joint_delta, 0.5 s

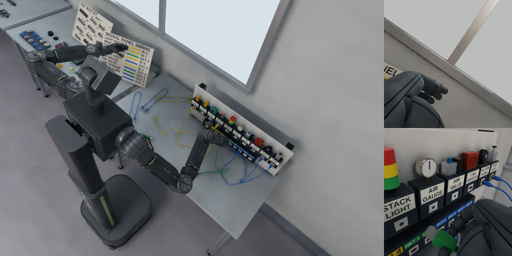R joints 17 44 -17 102 11 -68 100, 588 -374 166, 53 25 -81, 45 -89 2, 4, tips 15 26 90, 15 48 92, 6 38 53, -9 37 47, -18 36 43. L joints 78 101 -87 113 149 -6 19, 507 402 385, 55 -79 -26, -82 -57 0, 81, tips 13 10 103, 18 -89 104, 3 -90 105, -11 -90 102, -24 -88 86. Torso joints 798. Base. Camera -277 -697 1390, 51 32 -79, 66 -74 13

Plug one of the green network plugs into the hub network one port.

R533320463314237423690496t501511495i502489493m500500501r500499500l501500500 L501500499500501500500500t500500500 B500500500
